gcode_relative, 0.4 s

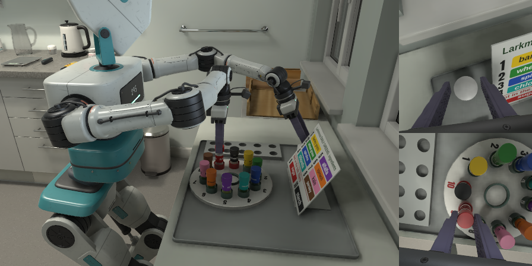R 414 71 104, 0 0 -100, 0 -100 0, 32. L 726 197 93, 49 -9 -87, -17 -98 1, 61. Base. Camera 490 -912 642, -13 89 -44, 99 14 -1

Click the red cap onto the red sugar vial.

T1 G91 G1 X-0.2 Y0.0 Z-19.6 A0.0 B0.0 C0.0 S0.0
